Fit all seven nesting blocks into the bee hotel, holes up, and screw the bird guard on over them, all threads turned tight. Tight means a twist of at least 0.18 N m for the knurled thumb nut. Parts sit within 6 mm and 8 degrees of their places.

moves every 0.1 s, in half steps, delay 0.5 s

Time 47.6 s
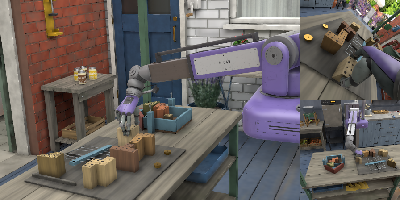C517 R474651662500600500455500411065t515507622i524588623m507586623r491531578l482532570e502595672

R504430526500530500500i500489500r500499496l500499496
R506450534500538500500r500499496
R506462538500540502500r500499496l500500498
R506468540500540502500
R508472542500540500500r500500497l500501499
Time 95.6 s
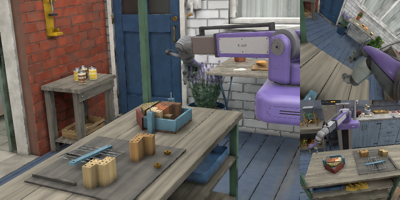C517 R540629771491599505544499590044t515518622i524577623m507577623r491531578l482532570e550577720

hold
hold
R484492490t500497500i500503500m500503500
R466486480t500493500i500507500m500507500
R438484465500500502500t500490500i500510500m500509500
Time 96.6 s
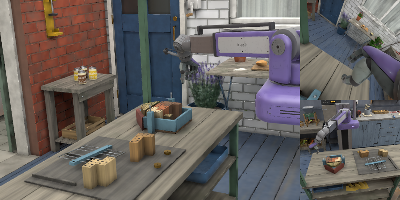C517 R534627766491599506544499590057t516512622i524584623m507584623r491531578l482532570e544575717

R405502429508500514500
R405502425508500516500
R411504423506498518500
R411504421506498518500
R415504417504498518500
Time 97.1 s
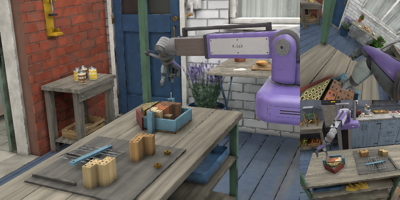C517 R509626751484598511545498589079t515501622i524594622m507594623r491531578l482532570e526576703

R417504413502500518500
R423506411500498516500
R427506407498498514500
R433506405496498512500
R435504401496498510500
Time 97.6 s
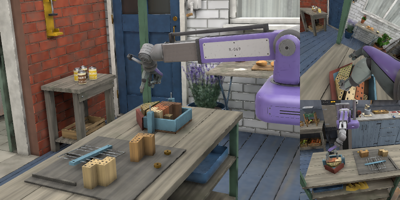C517 R485627732471594516545498589079t515500622i524594622m507594623r491531578l482532570e512579684

R441504400494498508500
R445504396492498506500
R449504392490498502500
R455504390490498498500
R461504390490498494500
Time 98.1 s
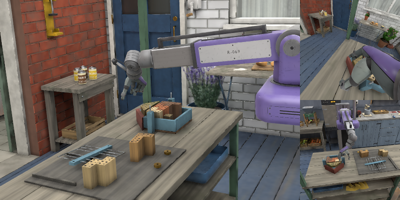C517 R467629708460591515544504590079t515500622i524594622m507594623r491531578l482532570e501581665

R467504388490498492500
R473504386490498490500
R479504386490498488500
R485504384490498484500
R489504382490498482500
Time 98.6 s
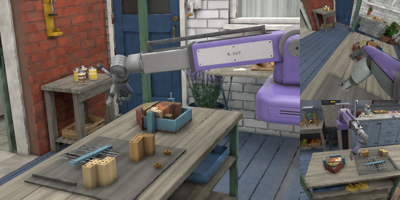C517 R455630684459591509543510590079t515500622i524594622m507594623r491531578l482532570e492580649

R493504382492498482500
R499504380494500480500
R505504382494500480500
R507506382496500480500
R511506382498500480500
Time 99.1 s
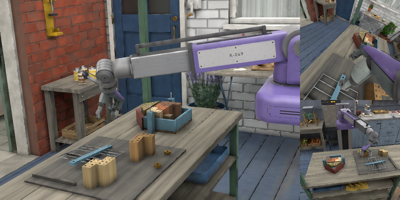C517 R450632651471596501543512589079t515500622i524594622m507594623r491531578l482532570e480579623

R513508382498500482500
R517508384498500484500
R519510386500500486500
R521512388500500488500
R521514394500500490500
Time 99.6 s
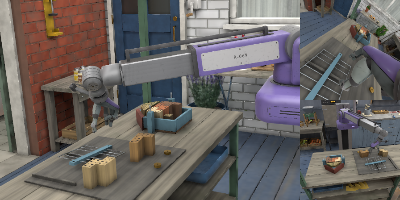C517 R451634621487599499545507589079t515500622i524594622m507594623r491531578l482532570e473580598

R519514412
R517512430
R512512454500500498500
R508510474
R502506490
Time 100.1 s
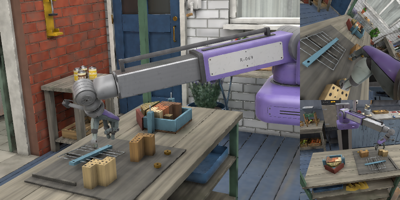C517 R456638592499600500546501589079t515500622i524594622m507594623r491531578l482532570e472584572

R502502498
hold
R502498502
hold
hold
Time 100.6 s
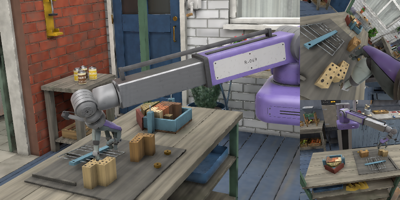C517 R459641581500600501546499589079t515500622i524594622m507594623r491531578l482532570e473587563

hold
hold
R502498502
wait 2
R504512504
R504528504
R504540504498500500500
R502544502
R502534502
R502522500
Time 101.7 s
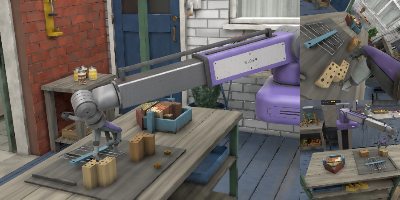C517 R459642581500600500545500589079t515500622i524594622m507594623r491531578l482532570e473587563

R502508500
R502502500
hold
hold
hold
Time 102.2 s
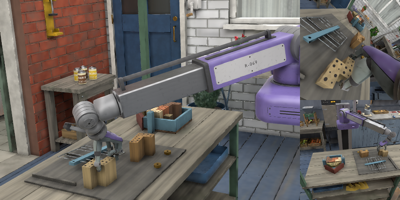C517 R459651581500600500545500589079t515500622i524594622m507594623r491531578l482532570e473595563

Rt500503500i500497501m499498500
Rt500505500i500495501m499496500
Ri500495501
Rt500504500i500495501m500496500
Rt500503500i500501500m500496500
Rt500501500m500495500
Rt500498500m500496500
Rm500495500
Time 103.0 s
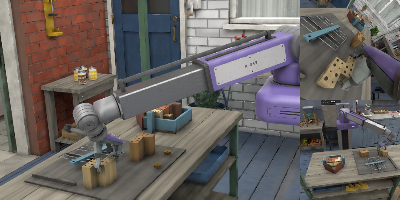C517 R459652581500600500545500589074t515503622i524591622m506593623r491531578l482532570e473596563

Rm500495500
Rt500506500i499498500m500498499
Rt500517499i499492501m500494498r500499496l501500498
Rt501527497i499487501m500488498l502499496
R502486502t501527496i499488501m500484497r501499496
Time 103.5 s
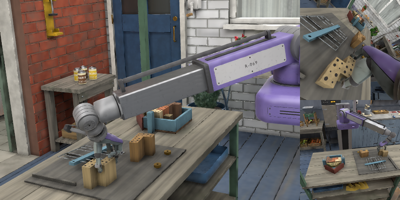C517 R459652581500600500545500589069t515505622i524591623m506586623r491531578l482532570e473596563

R502468502t502528496i499486501m500482497r500499496l502499496
R502444508t502528495r500499496l501499496
R502422520t502529495i499488500m500484497r500499496l501499496
R500418546t502531494i499490500m500486497r500499496l501500496
R499436580r500499496
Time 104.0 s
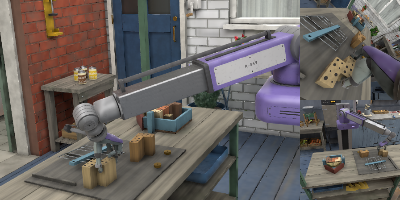C517 R459651581500600500545500589063t515508622i523587623m506584623r491530575l483532567e473595563

R501456606r500499496l500500497
R503468614r500499496l500500498
R507472616
R511474616502498502500m500485497r500500497l500501499
R517478616
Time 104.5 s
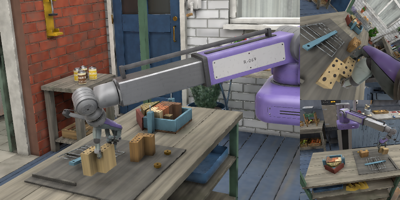C517 R459636587500600499545500589062t515506623i523585623m506582623r492529570l484530560e473582571

R521478618
R525480616r500501498
R527480616
R531480614
R535480612
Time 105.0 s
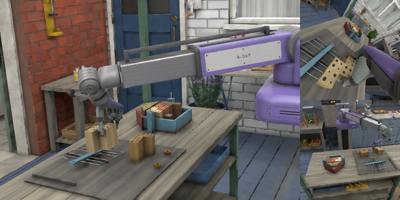C517 R459630615500600499545501589062t515507623i523585623m506583623r492528566l483531557e476576595

R541480608
R545482608
R549482608
R551482606
R557482604
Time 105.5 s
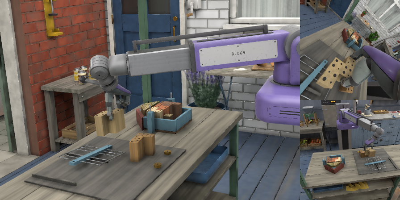C517 R465625644500600499545501590062t515507623i523585623m506583623r492529565l483531556e482573620

R561482603
R565482599
R567480595
R571482593
R575482591
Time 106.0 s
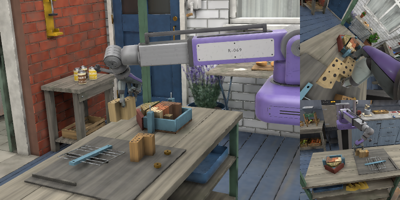C517 R476621671500600499545501590062t515507623i523585623m506583623r492529565l483531556e493569642

R577484589
R581484585
R585486581
R591486577
R591488573
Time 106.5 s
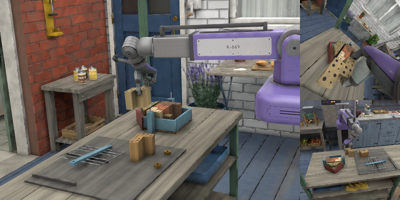C517 R490618693500600499545501590062t515507623i523585623m506583623r492529565l483531556e505567658

R595492571
R591506563
R584524551
R558542532
R528554514
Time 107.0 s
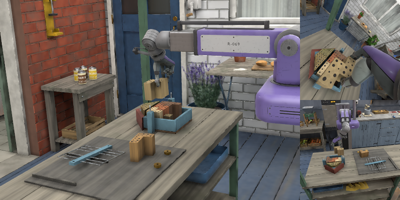C517 R512615716500600499544501590062t515507623i523585623m506583623r492529565l483531556e527564678

R508552504
R500538500
R500520498
hold
hold
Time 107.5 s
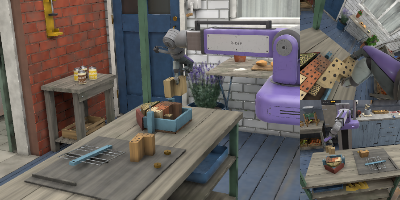C517 R531620729500600500545501590062t515507623i523585623m506583623r492529565l483531556e541570686

hold
hold
hold
hold
hold
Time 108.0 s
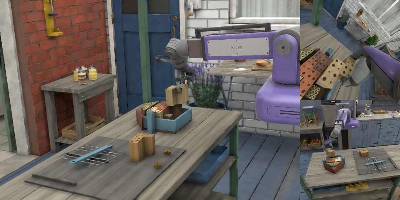C517 R531628729500600500545500589062t515507623i523585623m506583623r492529565l483531556e541575686

hold
R502498500
hold
R502502502500498504500
R502506504500496508500
R504508504498496510500
R504508502
R504510500500500504500
R502510500
R502510500t501529494m500486498r500500498
R502508500
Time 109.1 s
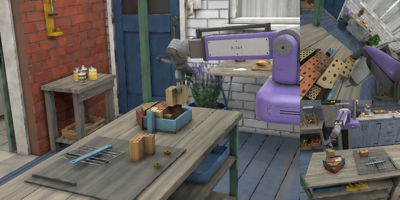C517 R531629730496600499543502590062t515507623i523585623m506583623r492529565l483531556e543575686

R502508498
R500508500
R500508500
R500508500
R502510500
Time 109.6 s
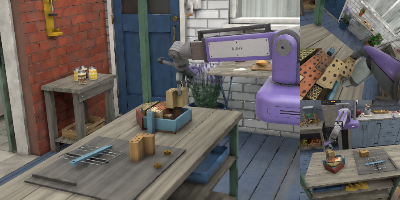C517 R532632730494600499543503590062t515507623i523585623m506583623r492529564l483531556e544578687

R502510500
R502510500
R502508500
R502508500
R502508500
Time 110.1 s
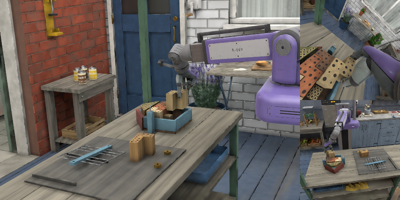C517 R531635730494600499543503590062t515507623i523585623m506583623r492529564l483531556e544580687

R500508498
R500508498
R502508500
R502506500
hold
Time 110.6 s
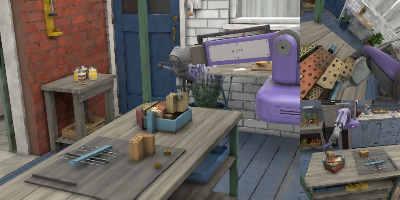C517 R532637730494600499543503590062t515507623i523585623m506583623r492529564l483531556e544582687

hold
hold
hold
hold
hold
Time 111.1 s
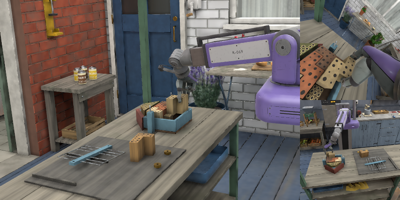C517 R531640730494600499543503590062t515507623i523585623m506583623r492529564l483531556e544584687

hold
R502510498
R502524498
R500534500
R500536500t503529494i499490500
R502534500
R502528500
R502518500
R500510500
hold
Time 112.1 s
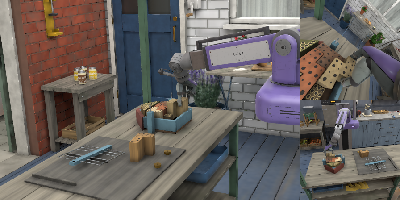C517 R531646730494600499543503590062t515507623i523586623m506583623r492529564l483531556e544589687

hold
R502498500
hold
hold
R502500498500500500500t500515498i500495500m500493499r500500499
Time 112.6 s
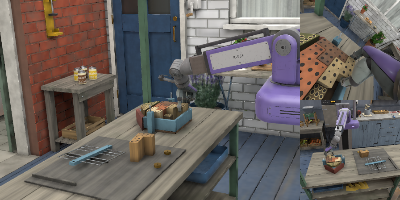C517 R531651730494600499543503590062t516507623i523586623m506583623r492529564l483531556e543593687

Rt499500500i501500500m500501500r500500501
Rt500499500i499500500r499500500
Rt500499500i499500500r500500499
R500498500i499500500m500501500r500500499
Rt500499500i500501500
Rt500496499i500505499m500505500r500500501
Rt500494499i501510498m500509500r500500503l499501504
Rt499497499r499502509l500500505
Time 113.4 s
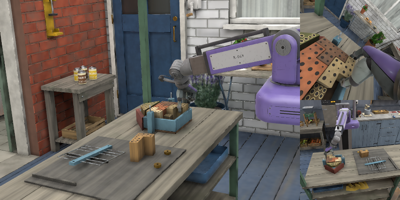C517 R532651730495600499543503590067t516505623i523588623m506585623r492529565l483531557e544593687

Ri500504499m500504500l500500509
R502492500t499501500r499502508l500501507
R502478500i500498500r500501503l500500504
R502466500i500498501r500501503l500501502
R500464500i500498501l500501502
R500472500i500498501l500501504
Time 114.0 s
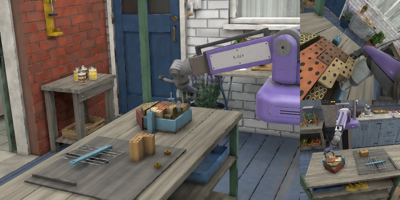C517 R531651730494600499543503590081t515500622i524597621m506594623r492530572l483531562e543593687

hold
hold
R502500500
Rl500500501
R502496500t500501500i500498500m500499499
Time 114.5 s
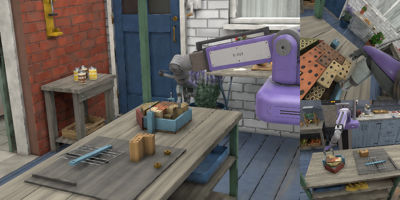C517 R531644730494600499543503590078t515501622i523595622m506594623r491531578l482533568e544588687

R502480500t500505500i500495501m500496500
R498462496t500508500i500492501m500492500
R478450478502500502500t500510500i500491501m500490500
R452448458504498504500t500510500i500491500m500489500
R431460437508496510500t500508500i500497500m500495500
R419472429512496518500t500506500i500498500m500495500
R415484425516496526500t500501500i500501500m500499500
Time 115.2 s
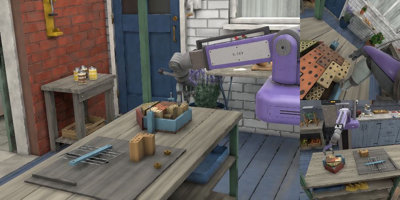C517 R531642730494600499543503590072t515504622i524590623m506591623r491532578l482532570e544585686

R413488425516496530500t500500499i500495500m500495499r500499498l500499500
R413492425512496530500t500496500i500501500m500499500r500500499l500500501
R415494425508496528500t500501500i500498500
R421494419504496522500t500505500m500497500l500501500
R431492409500496516500t501516497i500493499m500492498r500499496l501500497
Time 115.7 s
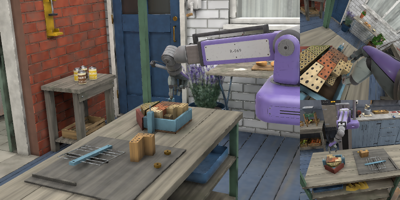C517 R517632717486599506541500591049t515517622i523581623m506579623r491532578l482532570e536579671

R449492400496494506500t499500500i501500500m500501500r500499500l500500501
R467492390492494498500t500496501i500501500r500500501
R487492386488494486500i500502500l500500502
R501492386486494476500
R507492386486494468500t500499500
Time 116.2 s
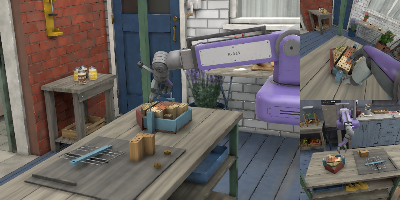C517 R495630697465593513538501593044t515519622i523579623m506576623r491532578l482532570e527580652

R507494384488496464500
R507498384490496464500
R507502384492496466500
R507516396496496476500
R505532416498496484500
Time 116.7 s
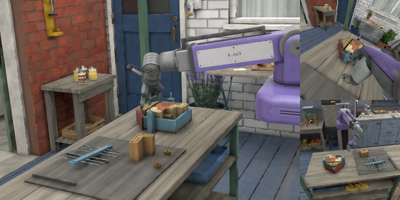C517 R490628669473596506534504594045t515518622i524578623m506578623r491531578l482532570e521576632

R504548450
R502556482
R502548500
R502532502
R502514502
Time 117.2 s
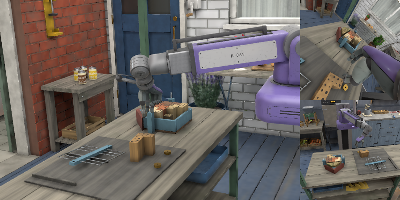C517 R492630642498600501532500595045t515518622i524578623m506578623r491531578l482532570e513578612

hold
hold
hold
hold
hold
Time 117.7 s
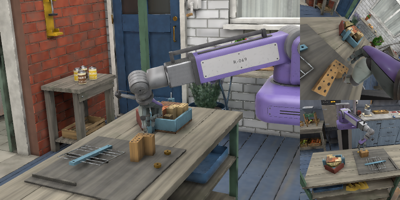C517 R493641637500600501531499595045t515518622i524578623m506578623r491531578l482532570e512586610

R502498504
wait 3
R502514502
R504528502
R504540502
R504544502
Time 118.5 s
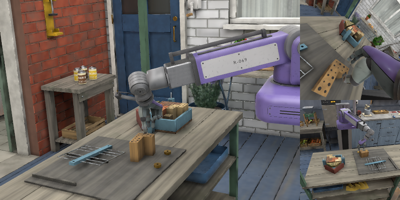C517 R493641637500600500531500595045t515518622i524578623m506578623r491531578l482532570e512586611

R502536502
R502524502
R502510502
hold
hold
